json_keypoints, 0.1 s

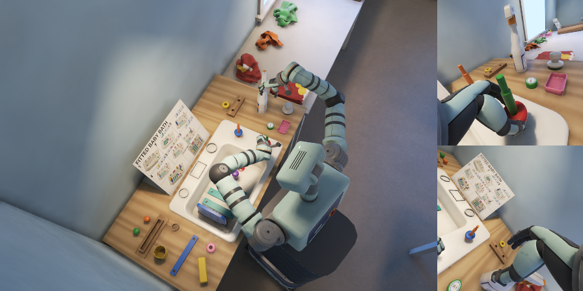R 498 -307 393, 0 0 -100, 91 42 0, 57, tips 12 5 105, 18 74 106, 3 74 106. L 406 -204 145, -12 -47 -88, -97 26 -1, 36, tips 12 -13 104, 18 -62 105, 4 -62 105. Base. Camera -29 454 1597, 37 -29 -88, -71 -70 -8
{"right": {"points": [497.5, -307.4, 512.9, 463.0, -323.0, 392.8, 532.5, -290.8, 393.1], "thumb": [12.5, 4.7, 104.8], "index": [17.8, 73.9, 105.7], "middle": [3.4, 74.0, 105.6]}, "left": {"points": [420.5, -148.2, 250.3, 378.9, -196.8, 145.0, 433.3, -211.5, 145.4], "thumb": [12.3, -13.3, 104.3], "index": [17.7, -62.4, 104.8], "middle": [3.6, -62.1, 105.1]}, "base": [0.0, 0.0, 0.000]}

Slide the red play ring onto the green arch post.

{"right": {"points": [497.0, -307.4, 513.2, 462.4, -323.1, 393.1, 532.2, -290.9, 393.3], "thumb": [12.5, 4.6, 104.8], "index": [17.8, 74.0, 105.7], "middle": [3.4, 74.2, 105.6]}, "left": {"points": [420.7, -148.7, 243.8, 385.9, -199.1, 138.5, 427.0, -210.3, 138.9], "thumb": [12.3, -14.3, 104.3], "index": [17.7, -61.9, 104.8]}, "base": [0.0, -0.1, 0.000]}
